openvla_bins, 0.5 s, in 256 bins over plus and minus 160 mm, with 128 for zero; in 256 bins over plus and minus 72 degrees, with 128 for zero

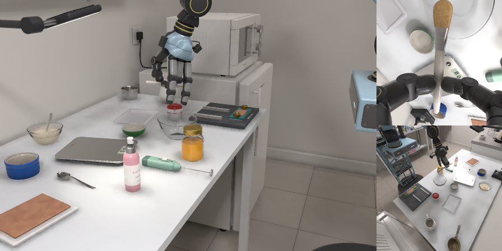R -86 -134 1215, -38 84 38, 56 54 -62, 5, tips 0 -16 159, 30 95 177, 0 12 160, -30 96 176. Camera 492, 0 -94 -34

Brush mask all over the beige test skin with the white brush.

35 129 135 122 138 150 0 128 128 128 128 128 128 128 128 128 128 128 128
